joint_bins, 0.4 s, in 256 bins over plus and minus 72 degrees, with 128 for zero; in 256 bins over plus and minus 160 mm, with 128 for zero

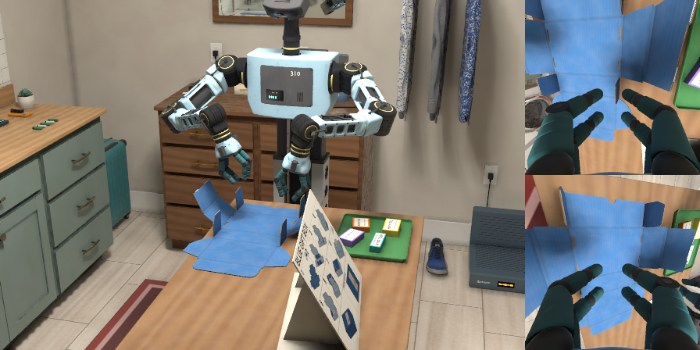R joints 51 34 -53 103 75 -88 -34, 466 -54 1023, 0 40 -92, 0 92 40, 25, tips 19 -21 131, 19 21 131, -19 21 131, -19 -21 131. L joints 71 34 -70 80 82 -88 -47, 547 141 1021, 0 -21 -98, 0 98 -21, 24, tips 18 20 131, 19 -20 131, -19 -21 131, -19 21 131. Torso joints 788. Base. Camera 2454 688 1842, -89 -30 -36, -31 95 -1

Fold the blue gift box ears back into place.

128 128 128 128 128 128 128 58 128 128 128 128 128 128 128 128 128 128 128 128 128 128 128 128 128 128 128 56 128 128 128 128 128 128 128 128 128 128 128 128 128 131 139 126
